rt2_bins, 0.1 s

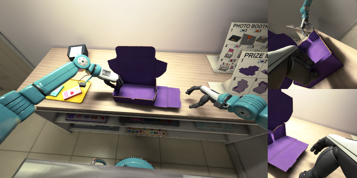R 468 -263 62, 5 50 -86, 100 0 6, 66, tips 15 6 125, 21 87 126, 4 88 125. L 522 132 52, 7 -21 -97, -4 98 -22, 3, tips 15 -37 123, 21 -54 125, 9 -56 125. Base. Head 5 54. Camera 152 6 563, 58 5 -81, 8 -100 0

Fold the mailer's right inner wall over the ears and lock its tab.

0 128 128 128 128 128 128 81 128 128 128 128 128 128 128 128 128 128 128 128 128 128 128 255 128 128 128 128 128 128 128 128 128 128 128 128 128 128
